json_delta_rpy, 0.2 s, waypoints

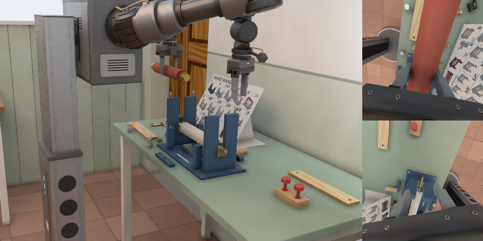R 418 -330 317, 0 1 -100, -90 -44 -1, 54. L 409 178 320, 0 1 -100, 100 -2 0, 50. Base. Camera -383 -1375 582, 47 84 -27, 88 -48 3

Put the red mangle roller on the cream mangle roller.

{"right": {"position": {"x": -0.4, "y": -0.3, "z": -0.1}, "rotation": {"roll": 0.1, "pitch": 0.0, "yaw": 0.0}}, "left": {"position": {"x": -40.9, "y": -115.5, "z": 6.7}, "rotation": {"roll": -0.4, "pitch": -0.2, "yaw": -0.1}, "grip": 0.33}, "base": {"forward": -0.1, "left": 0.0, "turn_left": 0.0}}
